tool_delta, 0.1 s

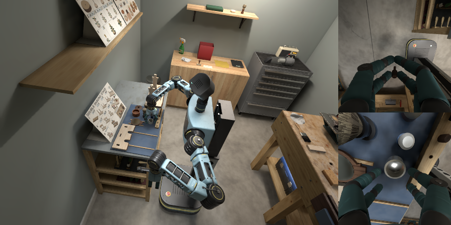R -42 1102 1088, 1 100 -7, 99 0 13, 51, tips 19 -33 132, 19 33 131, -19 34 131, -19 -33 131. L 20 936 458, 0 100 -1, 11 1 99, 0, tips 19 6 130, 19 -7 130, -19 -13 131, -19 12 131. Base. Camera 1155, 7 67 74, 99 -11 0

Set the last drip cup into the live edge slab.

R500500510500500500501i500501501m500500500r500500500 L500500500t500498499i500504498m500506498r500494499 B500500500
